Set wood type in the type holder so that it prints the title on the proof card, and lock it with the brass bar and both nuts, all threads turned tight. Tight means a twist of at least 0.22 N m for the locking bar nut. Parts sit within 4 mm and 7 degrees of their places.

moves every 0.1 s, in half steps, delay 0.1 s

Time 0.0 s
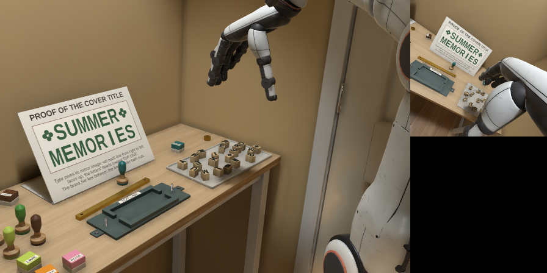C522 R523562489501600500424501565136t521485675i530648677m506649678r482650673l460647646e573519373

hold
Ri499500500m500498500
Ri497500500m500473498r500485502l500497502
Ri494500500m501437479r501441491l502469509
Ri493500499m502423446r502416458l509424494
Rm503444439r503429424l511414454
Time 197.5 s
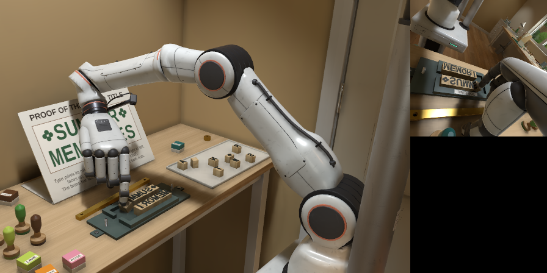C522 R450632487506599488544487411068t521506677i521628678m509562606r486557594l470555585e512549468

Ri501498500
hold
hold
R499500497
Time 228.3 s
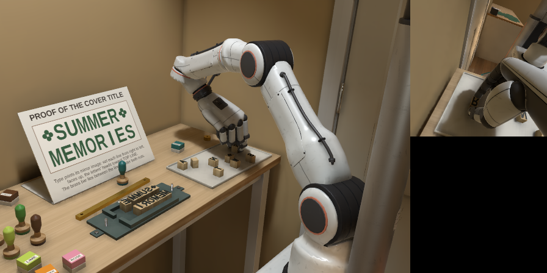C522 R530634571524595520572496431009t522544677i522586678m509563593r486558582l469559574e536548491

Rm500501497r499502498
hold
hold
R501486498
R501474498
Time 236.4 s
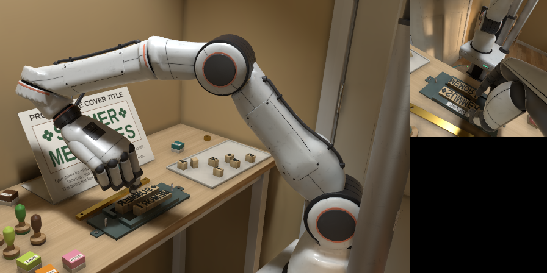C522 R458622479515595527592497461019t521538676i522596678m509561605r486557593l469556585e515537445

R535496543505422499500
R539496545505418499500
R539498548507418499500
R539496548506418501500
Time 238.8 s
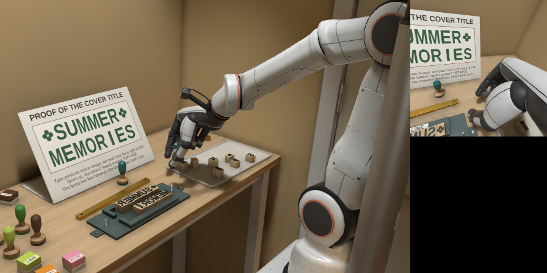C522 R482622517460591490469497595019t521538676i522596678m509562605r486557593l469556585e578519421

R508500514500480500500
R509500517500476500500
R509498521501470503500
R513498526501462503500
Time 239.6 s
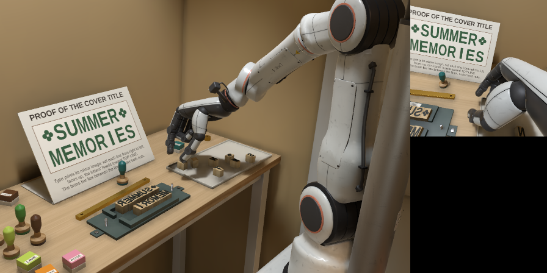C522 R486622525467590472428496570019t521538676i522596678m509562605r486557593l469556585e567518439

R522502547495428501500
R521504544496428500500
R522504542494430499500
R521502540494430499500
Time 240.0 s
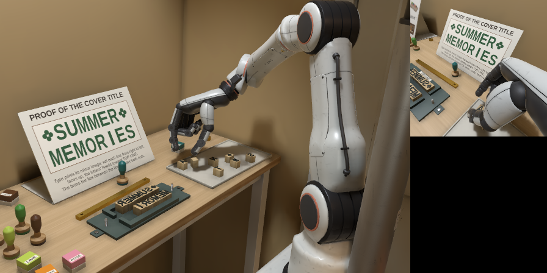C522 R492622534485589458403495523019t521538676i522596678m509562605r486557593l469556585e559525468

R517506535494436499500
R513512530495442497500
R510514522496458495500
R506516510498476496500
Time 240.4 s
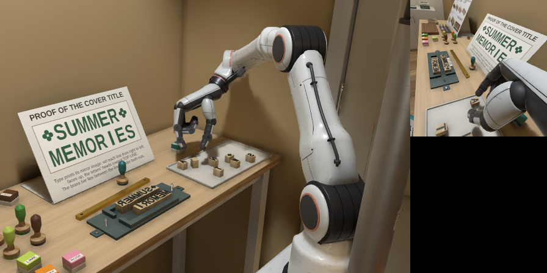C522 R497623543509588453404495472019t521538676i522596678m509562605r486557593l469556585e550544493

R504510500499490497500
R503504499
R501500498
hold
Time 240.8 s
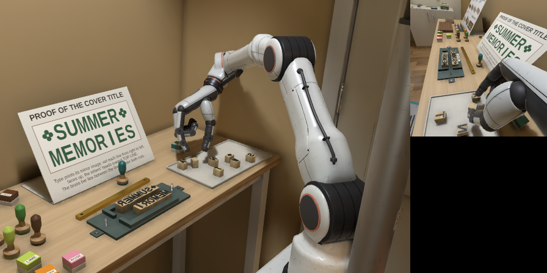C522 R498625544513588454406496465019t521538676i522596678m509562605r486557593l469556585e549546495

hold
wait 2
R499498497
hold
hold
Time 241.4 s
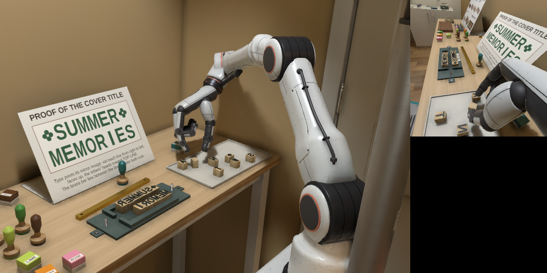C522 R498625544513587453406496465019t521538676i522596678m509562605r486557593l469556585e549546495

Rt501499501
R500502500500498500500t501503500i500495500
R497504505
R496510511500498500500t500505500i500495500
R496512511500498500500t499500500i500499500
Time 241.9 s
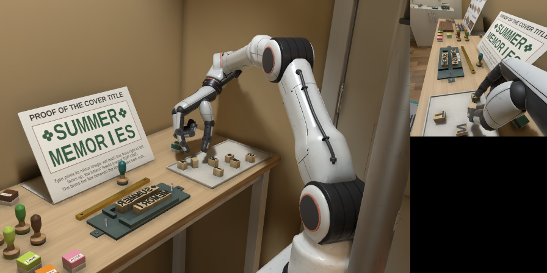C522 R497626545514587454407496464015t522541676i522592678m509562605r486557593l469556585e548548496

R498512508500498500500t500504499i500495499m500500498r500500499l501500498
R500510500t500501500i500498500m500501500r500500501l501500500
R502514492i500498500r499500500
R504518489t500504499i500496499m500500498r500500498l500500498
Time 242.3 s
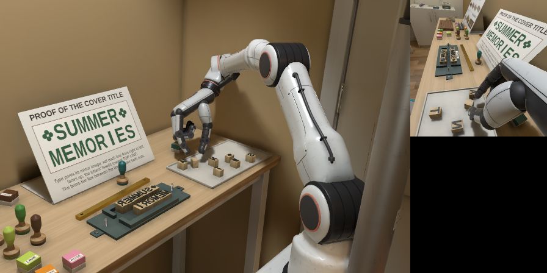C522 R497628547515587454407496463010t522543676i522588678m509562604r486557593l470556584e548550498

R505518487t500499500i500499500m500500501r499500500l500499500
R505516487t500500501i500501500r500500501l500500501
R503510490i499503501l500500501
R501506494t500501500i500499500
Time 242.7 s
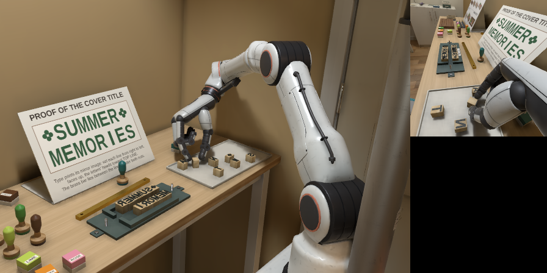C522 R498633544515587453407496463011t521543677i522588678m509562605r486557594l470555585e548549497

Rt500503499
R499498497t500507498i501493498m500500497r500500497l501500498
R498498496t500509498i501491498m500499495r500500496l501501496
Rt500502501i500497501m499500500r500500501l500500501
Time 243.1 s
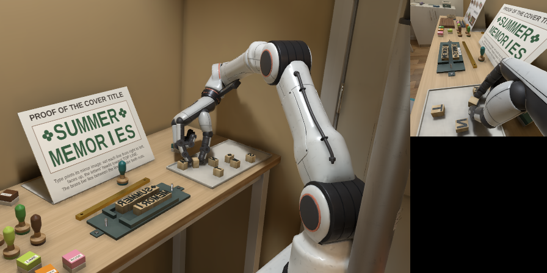C522 R498634544514587454407496463006t522546676i522586678m509562605r486557593l470555584e548549497

R499498497t500499500i499501500r500500502l500500502
Rt501503499i500497499m499500500r500501500l501500500
Rt501507497i501493497m500500495r500500496l501501496
Ri501494498m501500495r500500496
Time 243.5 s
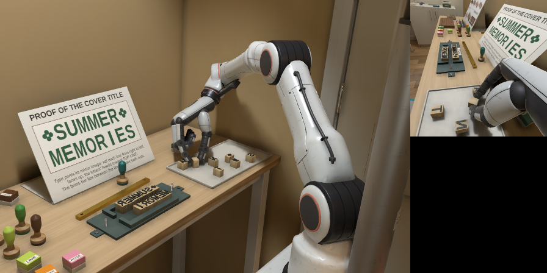C522 R497634543515587454407496463004t521547676i522583677m508562604r486557592l470556583e548549496

Rt501509498i501493498m501500495r500500496l501501496
R503492499m500500496r500500496l501501497
R503486499m500500496r500501496l501501497
R504480500503500502500t501507498m500500496r500501496l500501497
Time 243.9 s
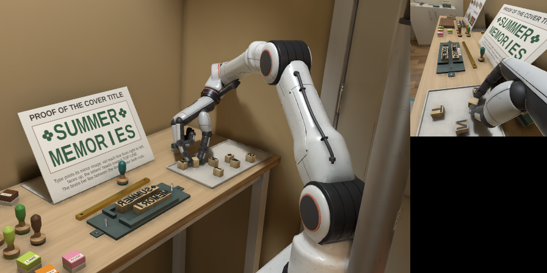C522 R497633544514587454407496463003t521549676i522583677m509563597r486557587l470557578e548548496

R508478502510502503500m500500496r500501496l500500497
R513482505523508508500m500500496r500501496l500501497
R517486507538512515500t501508498i501492498m500500496r499501496l500501497
R519490506550516517500m500501496r499501497
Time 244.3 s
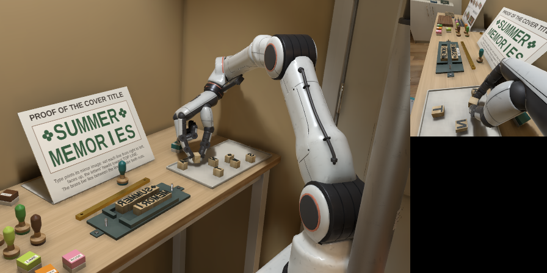C522 R499630545509593464406496466003t521548676i522583677m509563593r486558582l470558574e553539488

R521492507556518518500
R520492509559518518500r500502499
R520494509562518517500
R520496509564518513500
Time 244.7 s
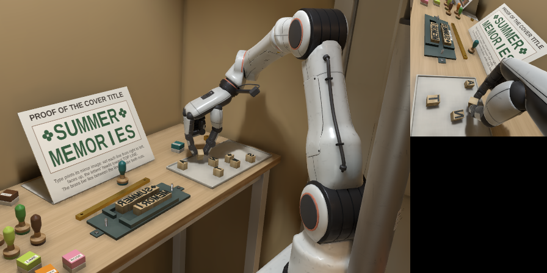C522 R502629549496600499403496476004t521548676i522583678m509564590r486559580l469559573e559527471

R520498509560518511500
R518500505551516508500
R514502503536512505500
R508510502520506502500
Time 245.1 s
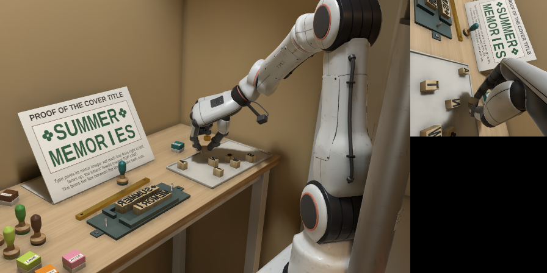C522 R505629553490591541401495487004t521548676i522583678m509564589r486560580l469559573e565519449

R504518500
R500518500
R500512500t501506499i501494498
R501506498t500502499i500498499
